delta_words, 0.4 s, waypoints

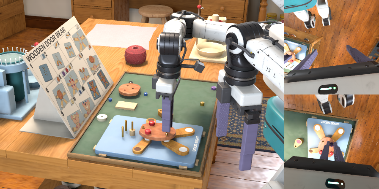R 81 715 1205, 0 100 0, -25 0 -97, 18. L 208 581 886, 0 100 0, 21 0 -98, 128. Camera 1601, 0 45 89, 100 -1 0

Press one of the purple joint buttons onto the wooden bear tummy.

R left 1 down 6 near 1 tipaway 0 close 18 L up 1
